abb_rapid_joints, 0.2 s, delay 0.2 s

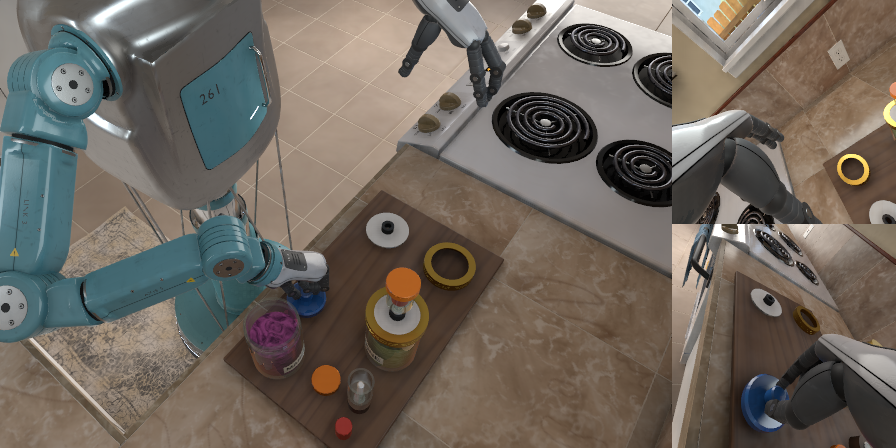R joints 28 53 -35 123 57 -66 3, 413 -201 47, 0 0 -100, 71 70 0, 7, tips 15 32 124, 15 63 125, 6 44 72. L joints 96 8 -52 89 50 -115 60, 512 31 365, 0 0 -100, -100 0 0, 96, tips 15 12 123, 21 -106 124, 4 -106 125. Torso joints 377. Base. Camera 674 -535 810, -30 51 -80, 86 51 -1
T_ROB_R: MoveAbsJ [28.3,53.4,-34.9,122.9,56.8,-65.9,3.3], vmax, fine, tool0;
T_ROB_R: g_MoveTo 6.5;
T_ROB_R: Set_thumb [15.2,31.9,124.2];
T_ROB_R: Set_index [15.3,63.0,125.2];
T_ROB_R: Set_middle [6.2,43.7,71.7];
T_ROB_L: MoveAbsJ [96.1,7.8,-52.2,88.8,50.0,-115.3,59.5], vmax, fine, tool0;
T_ROB_L: g_MoveTo 96.0;
T_ROB_L: Set_thumb [15.2,12.0,123.1];
T_ROB_L: Set_index [21.2,-105.7,124.2];
T_ROB_L: Set_middle [4.1,-106.2,125.3];
Set_torso [377.0];
Set_base [0.0,0.0,0.0];

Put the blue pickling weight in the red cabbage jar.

T_ROB_R: MoveAbsJ [35.1,54.7,-32.0,126.8,63.2,-73.4,6.7], vmax, fine, tool0;
T_ROB_R: g_MoveTo 0.0;
T_ROB_R: Set_thumb [16.4,47.1,119.4];
T_ROB_R: Set_index [17.3,49.1,121.1];
T_ROB_R: Set_middle [6.3,43.9,67.6];
Set_base [-0.1,0.2,0.0];
